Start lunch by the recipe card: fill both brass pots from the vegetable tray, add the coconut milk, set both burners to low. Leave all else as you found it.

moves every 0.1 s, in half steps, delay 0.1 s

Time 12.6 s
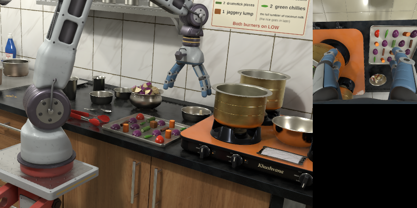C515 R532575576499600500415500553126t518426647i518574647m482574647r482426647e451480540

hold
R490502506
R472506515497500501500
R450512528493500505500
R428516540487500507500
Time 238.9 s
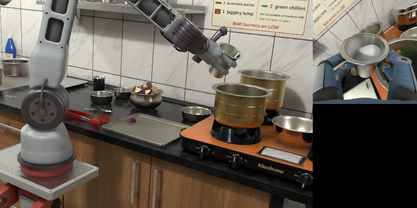C515 R561549581559538572548555432061t518462646i518539646m482536646r482464646e442478529

R504508497526500529500
R504508497526500529500
R504508496526500529500
R504506496523500525500
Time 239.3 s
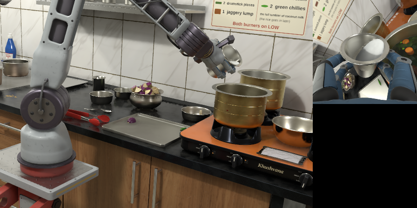C515 R561551581551535579534576445061t518462646i518539646m482536646r482464646e449479528

R504504496520500522500
R504502497520500519500
R504502496518500518500
R504500496517500520500
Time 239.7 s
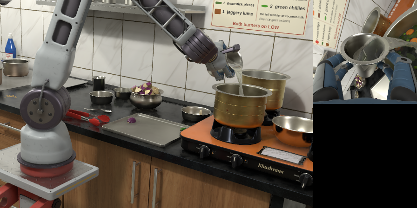C515 R562552580546530583521587457061t518462646i518539646m482536646r482464646e454480528

R505498494517500520500
R505500494518500518500
R505500494518500518500
R507500495518500518500
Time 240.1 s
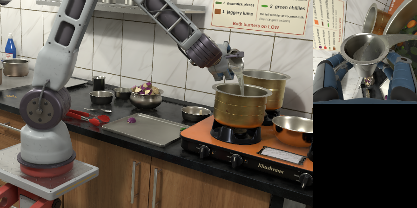C515 R563551579543525587509594468061t518462646i518539646m482536646r482464646e458482527

R508500493517498520500
R508500493517498520500
R506502492518500518500
R508504493518500518500
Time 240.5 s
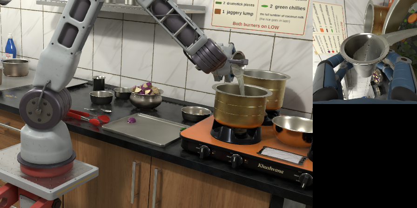C515 R564551578539520590495598481061t518462646i518539646m482536646r482464646e463484525

R508502493517500520500
R511502492517500520500
R510500489519500521500
R513502488521500524500
